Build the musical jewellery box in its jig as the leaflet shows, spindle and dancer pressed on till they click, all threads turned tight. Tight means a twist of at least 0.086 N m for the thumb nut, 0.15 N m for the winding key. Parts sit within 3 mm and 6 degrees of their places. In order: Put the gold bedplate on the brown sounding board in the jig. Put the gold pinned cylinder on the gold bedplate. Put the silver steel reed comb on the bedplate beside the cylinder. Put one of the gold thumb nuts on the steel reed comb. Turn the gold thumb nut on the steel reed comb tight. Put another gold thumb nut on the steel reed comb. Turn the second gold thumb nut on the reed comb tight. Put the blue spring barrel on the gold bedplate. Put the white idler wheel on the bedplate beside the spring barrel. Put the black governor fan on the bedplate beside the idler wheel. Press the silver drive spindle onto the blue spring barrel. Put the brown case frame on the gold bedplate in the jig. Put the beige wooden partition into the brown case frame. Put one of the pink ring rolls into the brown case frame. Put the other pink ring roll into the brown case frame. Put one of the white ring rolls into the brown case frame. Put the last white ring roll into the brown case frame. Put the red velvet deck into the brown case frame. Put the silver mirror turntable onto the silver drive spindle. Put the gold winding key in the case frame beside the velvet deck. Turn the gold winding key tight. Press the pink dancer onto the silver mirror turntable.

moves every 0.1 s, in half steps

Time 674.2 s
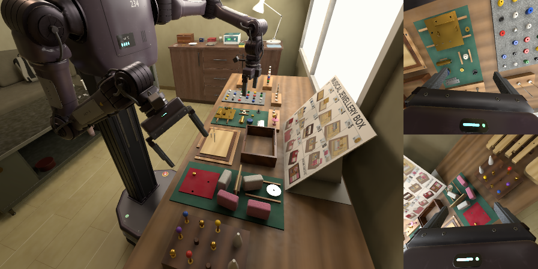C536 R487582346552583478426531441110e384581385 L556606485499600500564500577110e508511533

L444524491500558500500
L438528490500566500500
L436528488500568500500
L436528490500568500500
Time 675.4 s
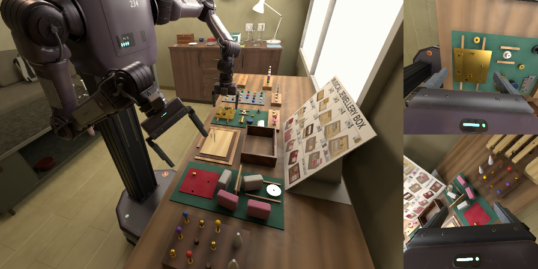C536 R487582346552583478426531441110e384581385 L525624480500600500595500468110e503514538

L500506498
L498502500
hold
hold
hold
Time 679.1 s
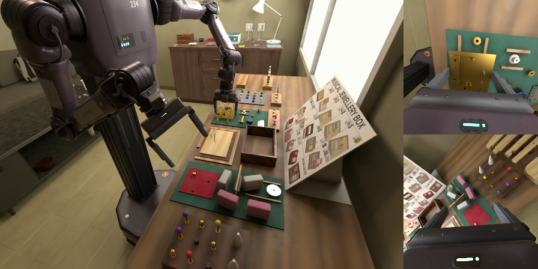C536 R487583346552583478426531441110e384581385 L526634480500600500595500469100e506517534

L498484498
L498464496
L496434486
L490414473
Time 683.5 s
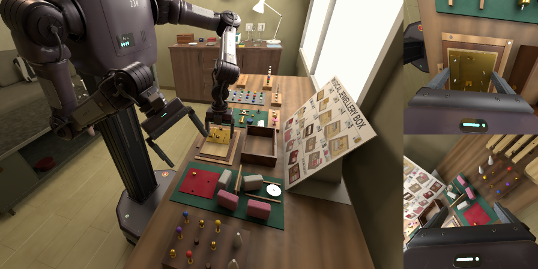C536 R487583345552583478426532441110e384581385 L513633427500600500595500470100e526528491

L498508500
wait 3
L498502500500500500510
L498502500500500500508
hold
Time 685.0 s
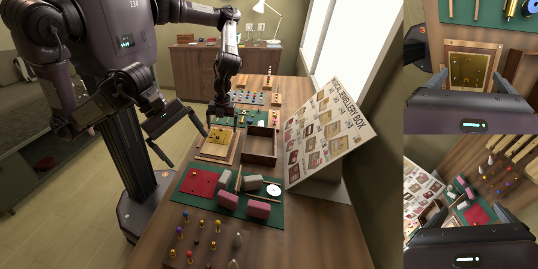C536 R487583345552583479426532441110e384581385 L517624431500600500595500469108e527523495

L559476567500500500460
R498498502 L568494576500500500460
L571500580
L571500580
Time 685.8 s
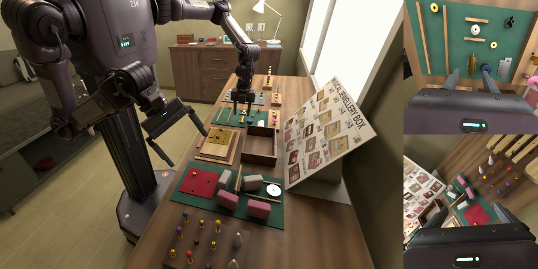C536 R487582346552582478426531441110e384581385 L544626460500600500595500469047e519516518

L505524507502500500470
L498514500
L498506498
L498500498
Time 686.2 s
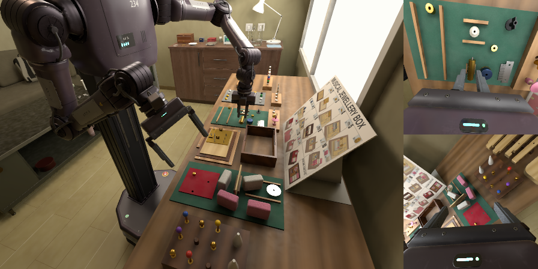C536 R487582346552582478426532441110e384581385 L545629461500600500595500469024e520518517

hold
hold
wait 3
L498510500
L500520500
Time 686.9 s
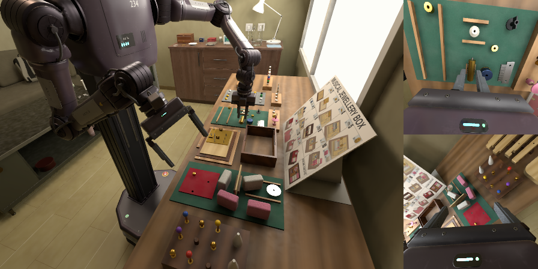C536 R487582346552582478426531441110e384581385 L545631461500600500595500469024e520518516

L500524500
L498520500
L498512498
hold
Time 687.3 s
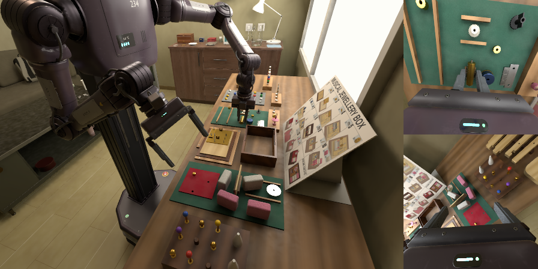C536 R487582346552583478426531441110e384581385 L545635460500600500595500469024e520520514

hold
L496498501500502498494
hold
L498498500500500500500
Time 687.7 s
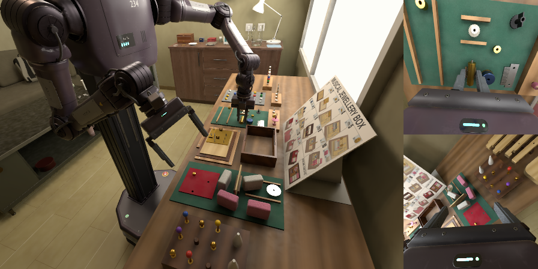C536 R487582346552582478426532441110e384581385 L545635461500600500595500468023e520520515

hold
L498498498500500500494
hold
hold
hold
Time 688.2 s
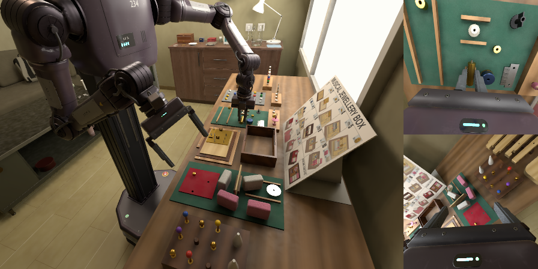C536 R487582346552583478426531441110e384581385 L545635461500600500595500468017e520520515

L498482498500500500494
L496462497
L479446480
L459440461
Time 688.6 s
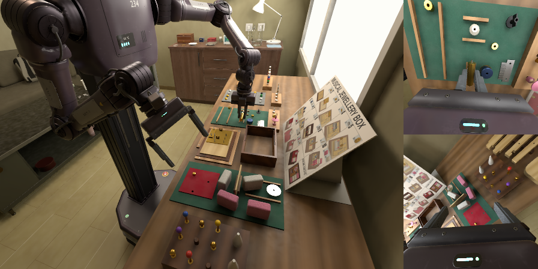C536 R487582346552583478426531441110e384581385 L544630460500600500595500469016e520518517

L440460443e513492478
L429484431e522502455
L424496425
L424498425
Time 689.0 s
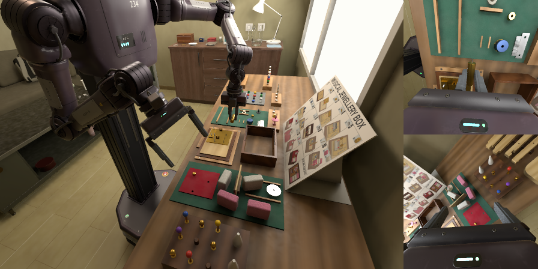C536 R487582346552582478426532441110e384581385 L531623446500600500595500468016e523518509

L424500429
L431500436
L449506452498498500500
L468512470
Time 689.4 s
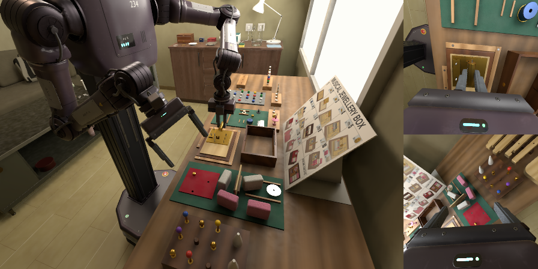C536 R487582345552583478426532441110e384581385 L516623431500600500595500469016e526523497

L484514488e503504475
L496514499e500504488
L500510500e499504496
L498506500
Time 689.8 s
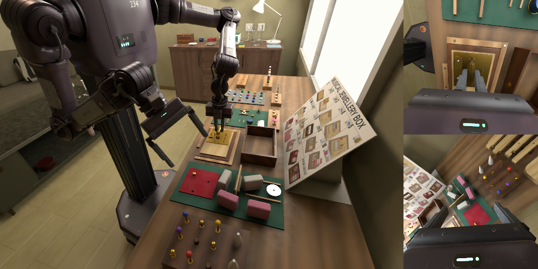C536 R487582346552582478426532441110e384581385 L513627429500600500595500469016e527524494

L498502500
hold
hold
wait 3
L498502502
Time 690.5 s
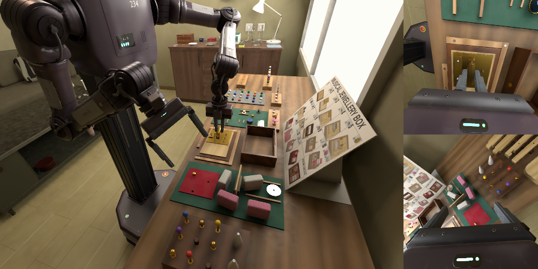C536 R487582346552583478426532441110e384581385 L513627429500600499595500469016e527524494

L498504502
L498506502
L498506500
L498508500
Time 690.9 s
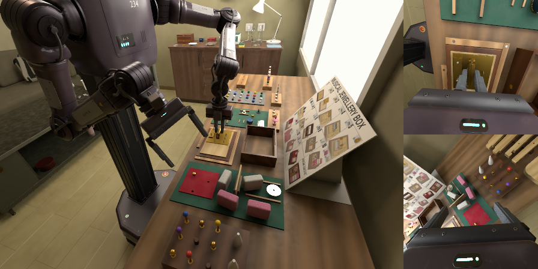C536 R487582346552583478426532441110e384581385 L513629429500600499595500469016e526525494

L498510502
L498510502
L498506500
hold
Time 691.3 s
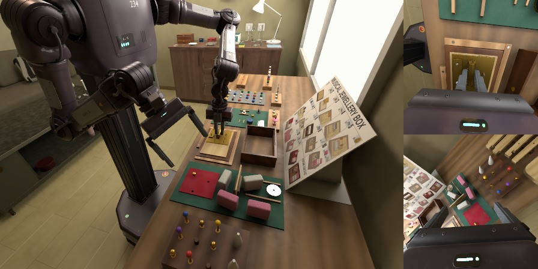C536 R487582346552582478426532441110e384581385 L513631429500600500595500469016e526526494

hold
L500500500500500500510
L500500500500500500508
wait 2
L498500500
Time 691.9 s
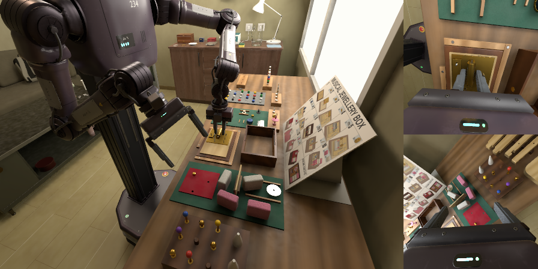C536 R487582345552583478426532441110e384581385 L513631429500600500595500469024e526526493

hold
L498490500
L498474500
L511458505500490500500
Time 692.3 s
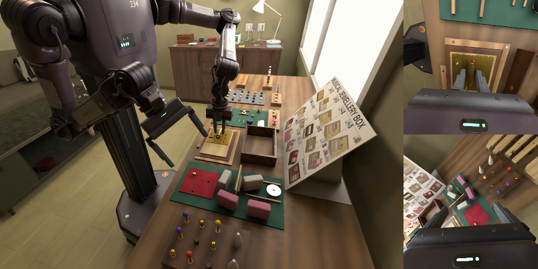C536 R487582345552582478426532441110e384581385 L513629429500600500595500469024e526525494

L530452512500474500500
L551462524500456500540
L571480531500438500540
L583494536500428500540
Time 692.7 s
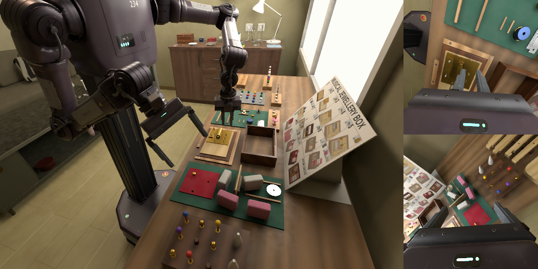C536 R487582345552582479426532441110e384581385 L522621433500600500600500494024e525521501

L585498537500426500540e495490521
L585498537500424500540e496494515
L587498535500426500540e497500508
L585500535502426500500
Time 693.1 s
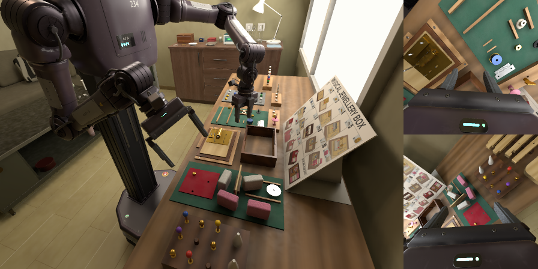C536 R487582346552582478426532441110e384581385 L544621442500600500583501556065e524520506

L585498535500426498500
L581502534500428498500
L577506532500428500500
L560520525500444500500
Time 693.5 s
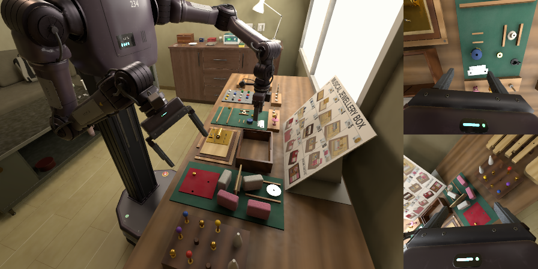C536 R487582346552582478426531441110e384581385 L563622450500600500539501592078e524522505

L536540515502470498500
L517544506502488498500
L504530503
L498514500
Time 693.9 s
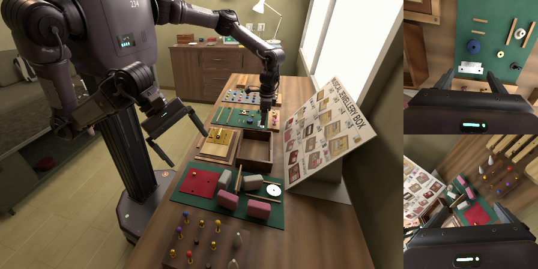C536 R487582346552583478426531441110e384581385 L569630452500600500525500597078e525526500

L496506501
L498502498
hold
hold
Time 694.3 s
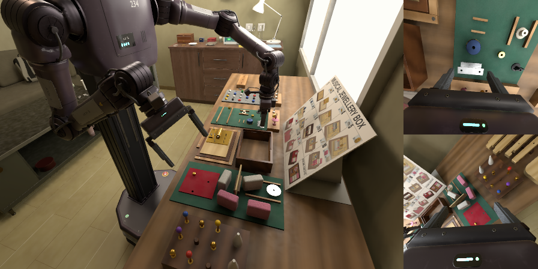C536 R487582346552583478426531441110e384581385 L569632452500600500526500597078e524527500

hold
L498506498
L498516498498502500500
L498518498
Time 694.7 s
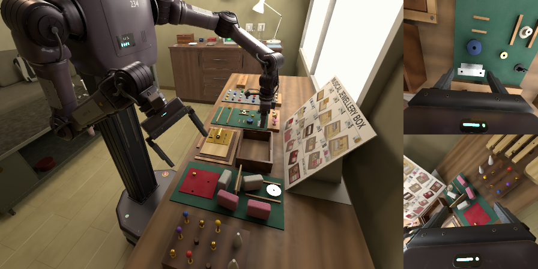C536 R487582346552582478426532441110e384581385 L569633452500600500526500596078e524528499

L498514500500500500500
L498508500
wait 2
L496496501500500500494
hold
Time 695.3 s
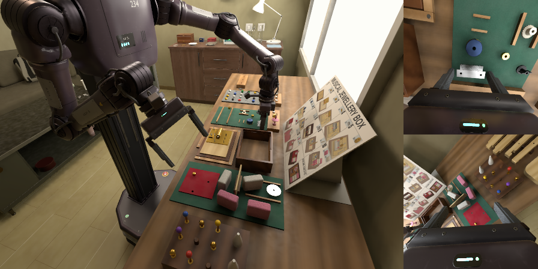C536 R487582346552582478426532441110e384581385 L569636452500600500526500596078e524529498

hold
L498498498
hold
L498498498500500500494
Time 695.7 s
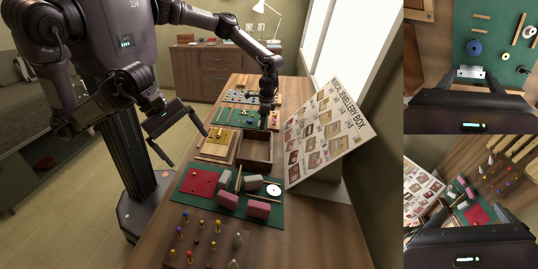C536 R487582346552583478426531441110e384581385 L569636452500600500526500596072e524529498

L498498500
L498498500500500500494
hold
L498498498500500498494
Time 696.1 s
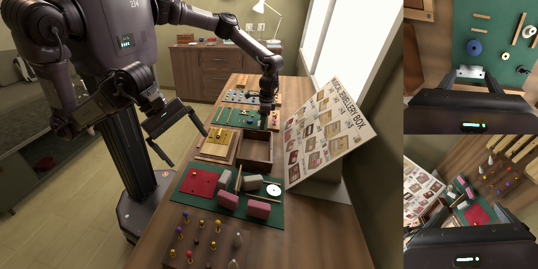C536 R487582346552582478426532441110e384581385 L569636452499600500526500596067e524529498

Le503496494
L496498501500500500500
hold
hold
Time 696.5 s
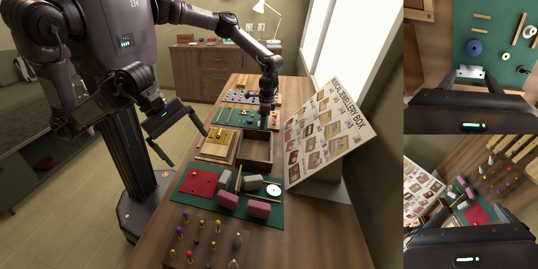C536 R487582346552582478426531441110e384580385 L569636452500600500526500596067e525528498

hold
L498482500
L494462499500502500500
L483444494500508500500
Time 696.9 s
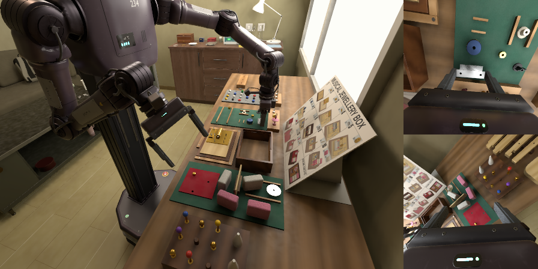C536 R487582346552583478426531441110e384580385 L568631452500600500528500596067e525527500

L471436492500518500500
L464448490500540500500
L462470489502562500500
L460488487502572500500e504484499
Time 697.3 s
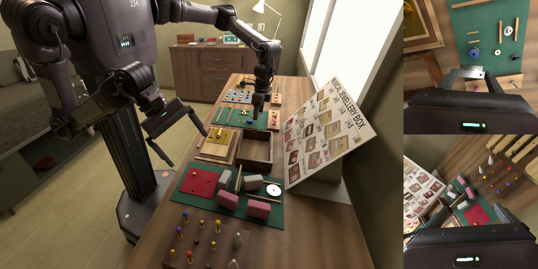C536 R487582346552582478426532441110e384580385 L561621449500600500560500580067e524522505

L456492484500574500500e504484499
L450496484500572500500
L448498485500572500500
L447498483500572500500
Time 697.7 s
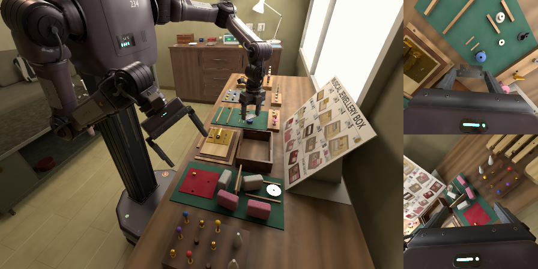C536 R487582346552583478426532441110e384581385 L551621446500600500591500542067e524519507

L447498483500572500500
L448498485500574500500
L448498485500574500500e505490491
L448498485500572500500
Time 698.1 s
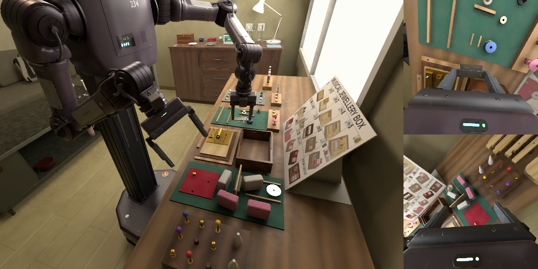C536 R487583346552583478426531441110e384581385 L539621442500600500598500480067e524518506

L447496483500572500500
L447498483500574500500
L449498482500572500500
L447498483500572500500e507494479
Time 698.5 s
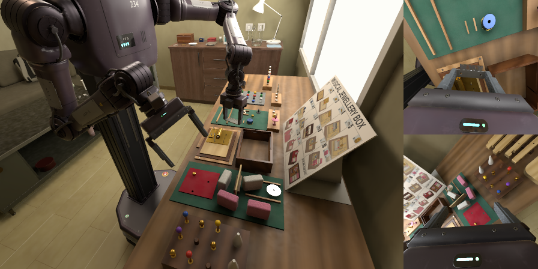C536 R487582346552582478426531441110e384581385 L528621439500600500572500431067e525517504

L448498485500572500500e507494477
L448498485500574500500e507496477
L448500485500574500500e508494471
L447500483500572500500e508498469
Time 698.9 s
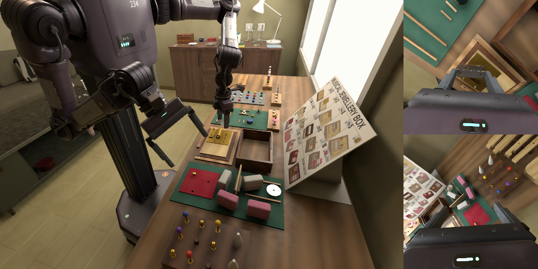C536 R487582346552583478426532441110e384581385 L516621435500600500523500403067e527515499

L450498484500570500500e506500469
L454498486500566500500
L458500487500558500500
L471504492500540500500
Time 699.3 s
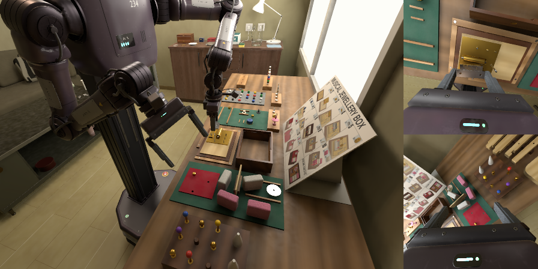C536 R487582345552582478426532441110e384581385 L507622432500600500476500403067e528515493

L481510494500524500500
L492514497
L498514500500502500500
L498512502
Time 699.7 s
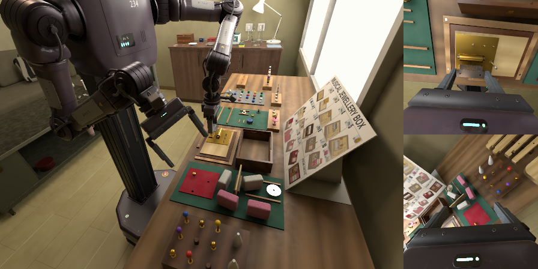C536 R487582345552583478426532441110e384581385 L506625431500600500469500405067e528517491

L498508500
L498502500
L498500500
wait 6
L500500500
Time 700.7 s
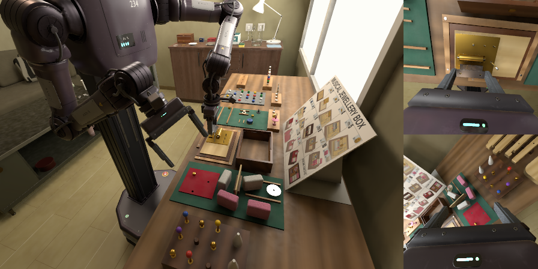C536 R487582345552582478426532441110e384581385 L505626431500600500469500405067e528518490

L500502500
L498504502
L498506502
L498508500
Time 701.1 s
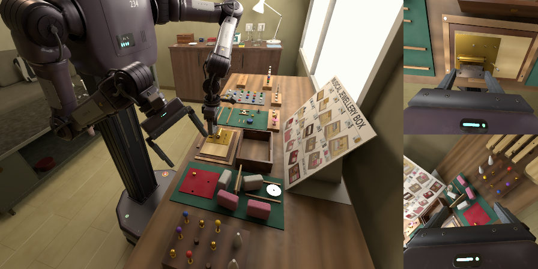C536 R487582345552582478426532441110e384581385 L506627432500600500469500405067e528518490

L498508500
L498512500
L498514500
L498510500
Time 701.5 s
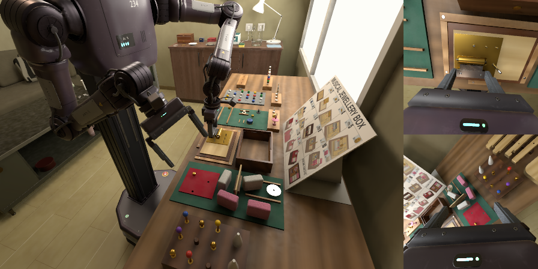C536 R487582345552582478426532441110e384581385 L506630432500600500469500405067e528520490

L498506500
hold
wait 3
L498500500500500500510
L498500500500500500508
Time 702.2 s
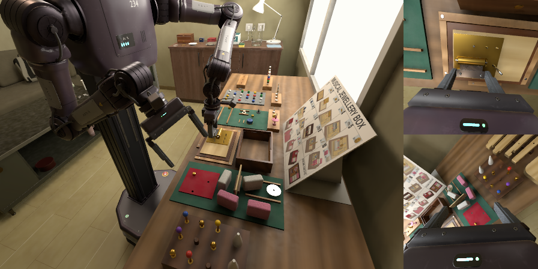C536 R487582345552582478426532441110e384581385 L506631431500600500469500405067e528521490

hold
hold
L498490500
L500474502
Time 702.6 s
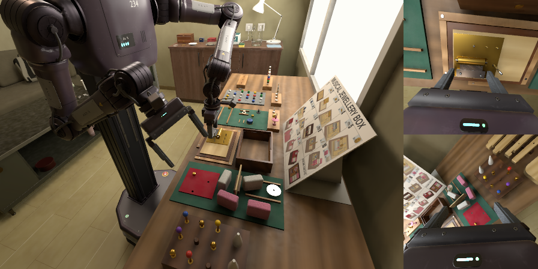C536 R487582345552583478426532441110e384581385 L506631432500600500469500405077e528520490

L513458510500498498460
L534448526500492498460e499458542
L556456543500488500461
L573478553500488502500
